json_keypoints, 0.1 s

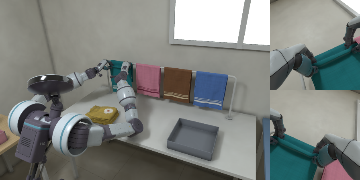R 1034 -13 1135, 85 20 -49, 50 0 87, 0, tips 22 50 152, 30 68 154, 6 68 153. L 1034 175 1131, 85 -20 -49, -50 0 -86, 0, tips 22 -51 152, 29 -69 154, 6 -63 154. Base. Camera -558 -940 1816, 79 43 -44, 46 -89 -4
{"right": {"points": [931.5, -37.3, 1193.1, 1028.5, -12.9, 1126.0, 1038.5, -13.0, 1143.3], "thumb": [21.7, 50.1, 152.0], "index": [30.2, 68.2, 153.9], "middle": [5.8, 68.1, 153.5]}, "left": {"points": [932.7, 199.4, 1190.2, 1029.2, 175.1, 1122.5, 1039.3, 175.1, 1139.8], "thumb": [22.1, -50.7, 152.2], "index": [29.5, -69.1, 153.6], "middle": [5.8, -63.1, 154.4]}, "base": [0.0, 0.0, 0.000]}

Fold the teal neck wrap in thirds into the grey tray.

{"right": {"points": [931.8, -37.3, 1193.0, 1028.8, -13.0, 1125.8, 1038.7, -13.1, 1143.1], "thumb": [22.7, 56.0, 150.0], "index": [29.8, 63.7, 152.1], "middle": [5.9, 67.0, 152.9]}, "left": {"points": [933.0, 199.6, 1190.0, 1029.6, 175.4, 1122.2, 1039.6, 175.4, 1139.5], "thumb": [22.4, -58.7, 149.4], "index": [29.2, -64.4, 151.9], "middle": [6.2, -59.3, 152.6]}, "base": [0.1, 0.0, 0.000]}
